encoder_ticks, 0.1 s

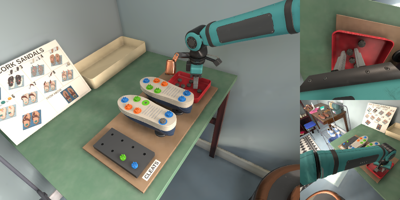R joints -1 9 108 0 64 -34, 710 7 33, 0 0 -100, -56 83 0, 27. Camera 280 603 610, 59 -44 -67, -67 -74 -10
2042,2147,3271,2050,2774,1662,27

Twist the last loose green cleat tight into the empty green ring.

2042,2143,3265,2050,2784,1662,27
